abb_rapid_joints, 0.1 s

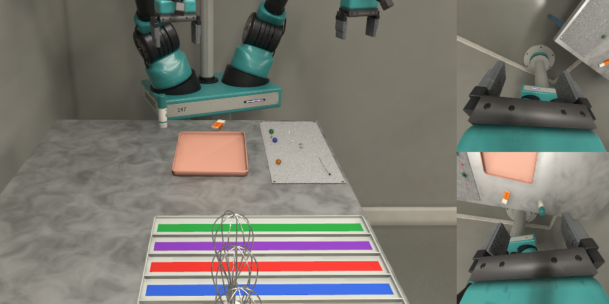R joints -9 17 101 -22 66 19, 560 -299 263, 0 0 -100, 0 -100 0, 94. L joints -15 24 96 -21 67 24, 598 226 255, 0 0 -100, 0 -100 0, 91. Camera 1882 -697 559, -84 35 -41, 38 93 1
T_ROB_R: MoveAbsJ [-9.2,17.3,101.1,-21.7,66.5,18.8], vmax, fine, tool0;
T_ROB_R: g_MoveTo 94.0;
T_ROB_L: MoveAbsJ [-15.0,23.8,96.0,-21.1,67.0,24.4], vmax, fine, tool0;
T_ROB_L: g_MoveTo 90.8;

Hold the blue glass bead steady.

T_ROB_R: MoveAbsJ [-9.7,20.2,99.5,-19.9,67.2,22.0], vmax, fine, tool0;
T_ROB_R: g_MoveTo 54.0;
T_ROB_L: MoveAbsJ [-15.4,24.6,96.4,-21.2,66.0,23.8], vmax, fine, tool0;
T_ROB_L: g_MoveTo 50.8;
